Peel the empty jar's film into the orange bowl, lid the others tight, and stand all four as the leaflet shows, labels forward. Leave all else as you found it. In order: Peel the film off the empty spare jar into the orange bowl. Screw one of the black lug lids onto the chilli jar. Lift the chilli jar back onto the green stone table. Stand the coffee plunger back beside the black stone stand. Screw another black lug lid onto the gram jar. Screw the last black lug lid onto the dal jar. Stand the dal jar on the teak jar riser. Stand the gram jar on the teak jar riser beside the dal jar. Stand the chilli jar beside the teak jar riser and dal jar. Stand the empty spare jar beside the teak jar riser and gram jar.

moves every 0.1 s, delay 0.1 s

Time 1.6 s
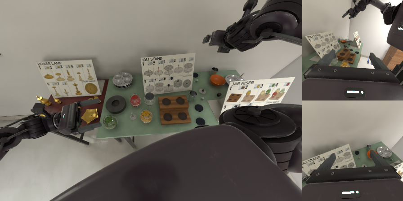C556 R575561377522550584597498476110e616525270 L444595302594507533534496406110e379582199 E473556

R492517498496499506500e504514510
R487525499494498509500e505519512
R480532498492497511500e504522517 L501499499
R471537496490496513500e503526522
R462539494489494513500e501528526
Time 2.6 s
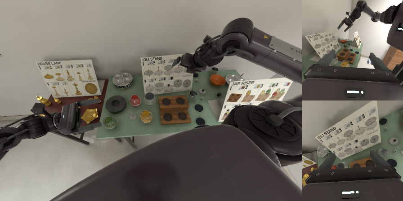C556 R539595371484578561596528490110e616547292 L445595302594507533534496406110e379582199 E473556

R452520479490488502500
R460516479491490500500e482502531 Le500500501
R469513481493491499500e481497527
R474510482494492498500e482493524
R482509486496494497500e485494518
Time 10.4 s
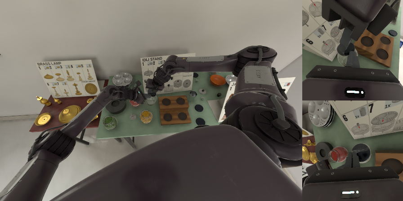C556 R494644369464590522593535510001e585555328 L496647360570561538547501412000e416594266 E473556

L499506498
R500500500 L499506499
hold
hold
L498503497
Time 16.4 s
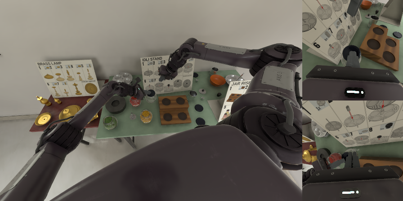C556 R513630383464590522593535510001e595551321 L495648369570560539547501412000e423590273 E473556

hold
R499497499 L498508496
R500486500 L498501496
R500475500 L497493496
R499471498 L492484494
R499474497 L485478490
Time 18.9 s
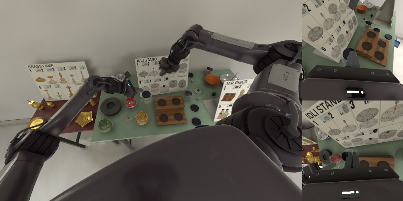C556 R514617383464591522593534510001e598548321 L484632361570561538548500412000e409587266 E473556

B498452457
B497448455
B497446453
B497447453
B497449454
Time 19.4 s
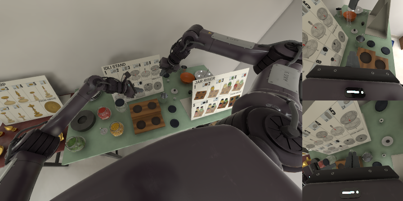C556 R514617382464590522593535510001e597548319 L483633361569562538548500412000e407587265 E473556

B497453457
B498458462
B499465469
B499473476
B499482484
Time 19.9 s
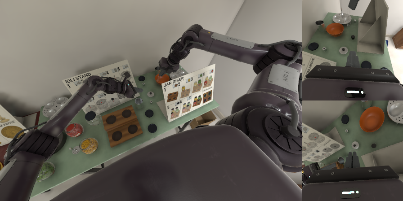C556 R513617382463590522593535510001e595548319 L482632361569562538548500412000e406587264 E473556

B500492492
hold
hold
hold
hold
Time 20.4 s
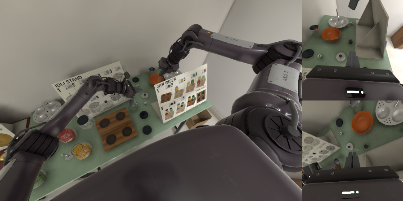C556 R513617382464590522593535510001e596548320 L482632361569561538548500412000e407587265 E473556

hold
hold
hold
hold
hold
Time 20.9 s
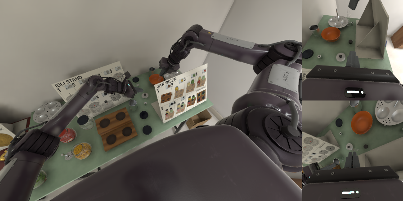C556 R513618382464590522593535510001e596548320 L483632361569562538548500412000e407587265 E473556

hold
R498506515502500498500
R496512531504499496500
R494515538507498492500
R495516541511497489500
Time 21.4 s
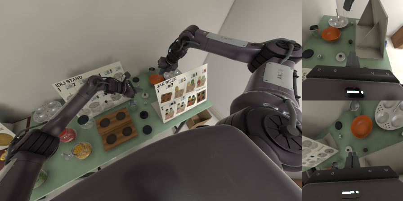C556 R513619388465591524594533511001e591548324 L483632361569562538548500412000e407587265 E473556

R495516541512497487500
R496517539512497487500
R496521537511497488500
R497526533510498489500
R497530522506499493500e468510511
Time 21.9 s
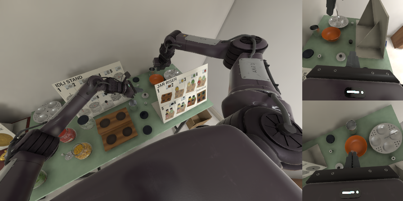C556 R510631412484590541597507521001e574550334 L483632361569562538548500412000e407587265 E473556

R498529511
R499517503
R500505499501500500500
hold
hold
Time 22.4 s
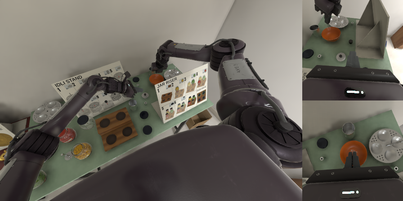C556 R509642419489588546597500522001e565554336 L483632361569562538548500412000e407587265 E473556

hold
R500511499
R501524499
R501529498
R500529498
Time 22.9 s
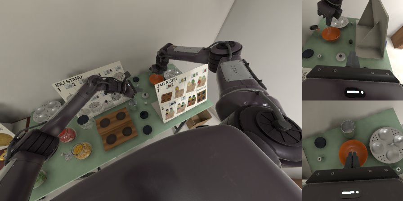C556 R510648420490588546597500522001e564557337 L483632361569562538548500412000e407587265 E473556

R500526498
R500521498501500500539
R500511498
R500502498500500500500
hold
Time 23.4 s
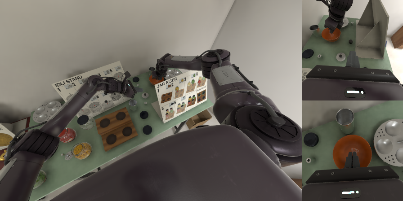C556 R510661420490588546597500522001e560563336 L483632361569562538548500412000e407587265 E473556

hold
hold
R500499499
hold
hold
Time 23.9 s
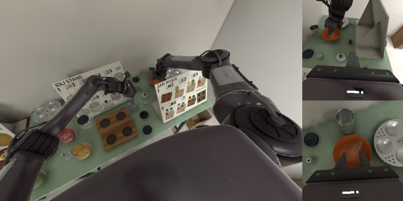C556 R510661420490588546597500522040e560563337 L483632361569562538548500412000e407587265 E473556

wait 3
R500498498
hold
R500498498
hold
hold
R500488498 L503503482496497502540
R500477498 L508508464490494505540
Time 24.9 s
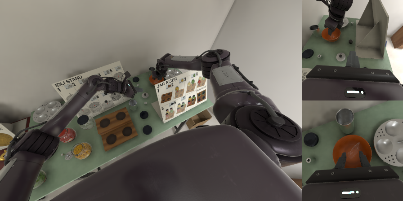C556 R510661420490588546597500522040e560563337 L483632361569562538548500412000e407587265 E473556

R500474498 L509511454483490508540
R500479498 L509511451477485512540
R501488499 L508513450475481514540
R501497499 L508512451477480516540e515491516
L508512451479479517540e516479524
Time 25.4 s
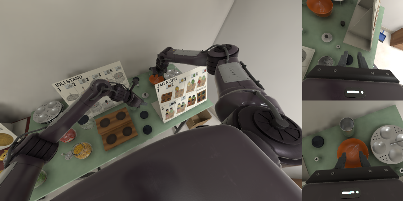C556 R510651420490588546597500522040e564558337 L488638338549583527568483429037e407590263 E473556

L507514451480478517532e520471530
L505521454482477519500e528470532
L504527459484477519500e535467532
L502535469488482516500e533473524
L500541480493488511500e529484515
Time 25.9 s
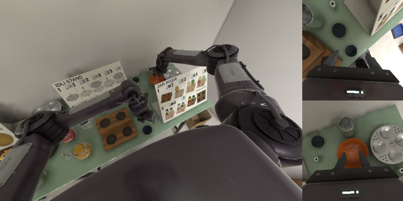C556 R510651419490588546597500522040e564559337 L492649312511599506595491471084e419576278 E473556

L499539489497494505500e521492509
L498532496e512499504
L499518498
hold
L500500498500500500500
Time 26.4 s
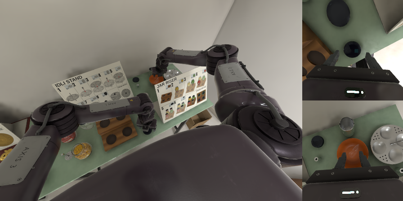C556 R509651419490588546597500522040e563559336 L491668307500600500598500482084e428572282 E473556

hold
L500500499
L499506500
L498513500
L499515500
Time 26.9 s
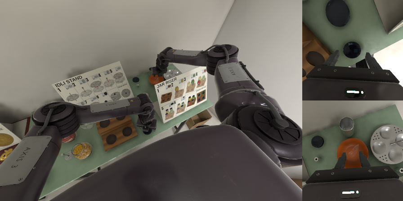C556 R510651419490588546597500522040e563559337 L491669307500600500598500482084e428573282 E473556

L500513499
L500507498
hold
L499499499
L499499499501500500460
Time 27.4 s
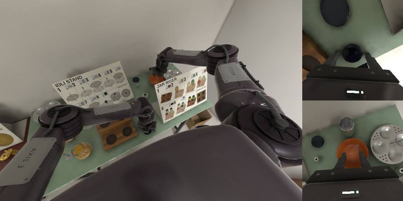C556 R510651419490588546597500522040e563559337 L491675307500600500598500482084e429576281 E473556

L499499499501500500460
L499499499500500500460
hold
L500499499500500500460
L500499499500500500490
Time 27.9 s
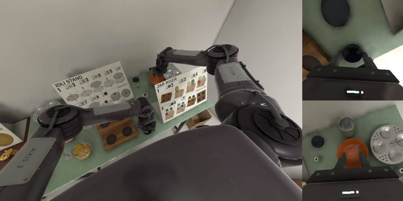C556 R510651419490588546597500522040e563559337 L491675308500600500598500482065e429576281 E473556

L500496499500499500490
L500480498500498500490
L498463498500497500500e494476506
L492454498500495500500e489463507
L486452498500493500500e484458504
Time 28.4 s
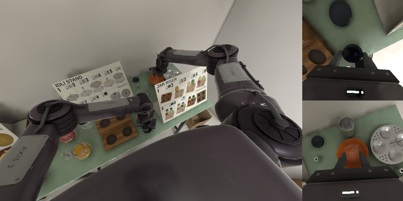C556 R510651419490588546597500522040e563559336 L491664307500600500599500486065e427571282 E473556

L473460496500493500500e478457499
L461470494499493500500e466465490
L452482494499492500500e461480484
L449490494500492500500
L448494493500492500500
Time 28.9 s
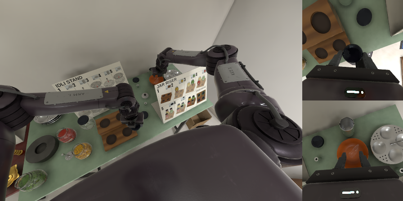C556 R509652419490588546597500522040e563559337 L471647306500600500600500500065e411551279 E473556

L448494494500492500500
L449495494500493500500
L449495494499493500500
L448494494499492501500
L447494494500492501500
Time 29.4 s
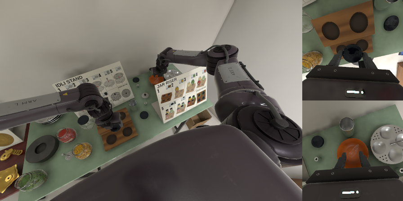C556 R510652420490588546597500522040e564559337 L443644303500600500599500515065e390548262 E473556

L448495493500493500500
L448495493500493500500
L448495494500492500500e484494469
L448495494500492500500e487494471
L449494494500492501500e489496473
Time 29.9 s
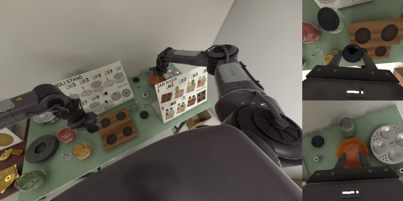C556 R510651420490588546597500522040e564559337 L414641300501600500595499530065e378544243 E473556

L448494494500492501500e493498479
L448495494500492501500e494499481
L448495494500493500500e495498482
L449495494500493500500
L450494495500492501500
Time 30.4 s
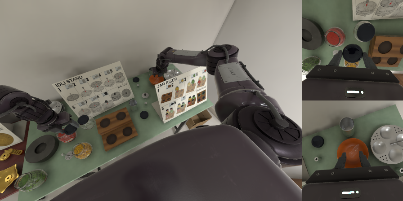C556 R510651420490588546597500522040e564559337 L385639297501600500590500543065e374543229 E473556

L455494495500494501500
L463495495500497500500
L479497496
L494499498
hold
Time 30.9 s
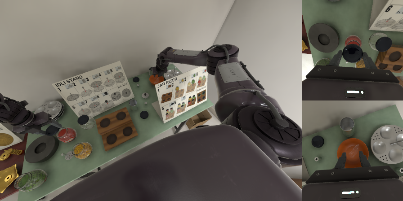C556 R510651420490588546597500522040e565559337 L366637295501600500587500550065e373543225 E473556

hold
hold
hold
R501499499 L502499500
hold
hold
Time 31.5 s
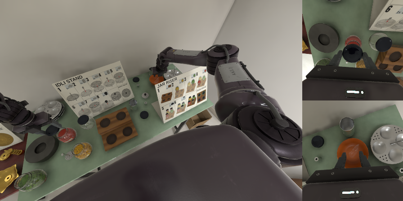C556 R510651420490588546597500522040e564559337 L366637295500600500587500550065e373543225 E473556

hold
L502512500
L503524500
L502526500
L501522500
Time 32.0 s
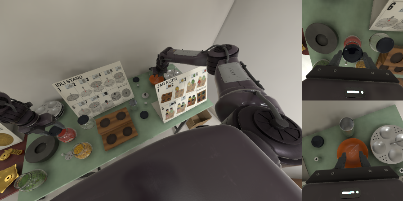C556 R510651420490588546597500522040e564559337 L367642295500600500587500550065e373545227 E473556

L501515499501500501500
R501499499 L500510499
L500508499
L501508499
L501509498
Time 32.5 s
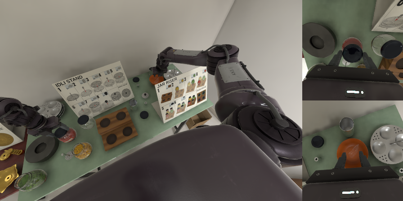C556 R510651420490588546597500522040e564559337 L366650296499600500587501550065e373548229 E473556

L501508499500503498500
L500505499500521499500e502495507
L501504498500541500500
L501504497499549500500
L501503497499550500500
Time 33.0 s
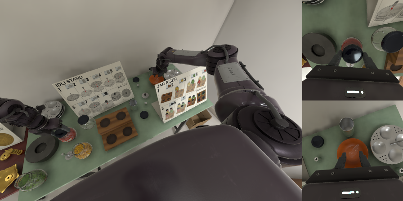C556 R510651420490588546597500522040e564559337 L366651296499600501598500521065e373547230 E473556

L500503497500550500500e501501504
L500503497500551500500
L500503496499551501500e501503504
L500503497499547501500
L500503497500529500500
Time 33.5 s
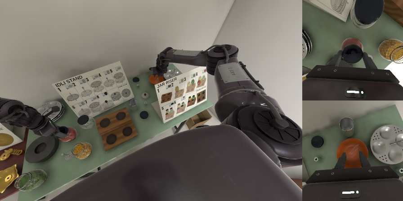C556 R510651420490588546597500522040e564559337 L366651296500600500573501432065e374545231 E473556

L500503498500510500500
hold
hold
L500503498500508500500
L500503498500517500500
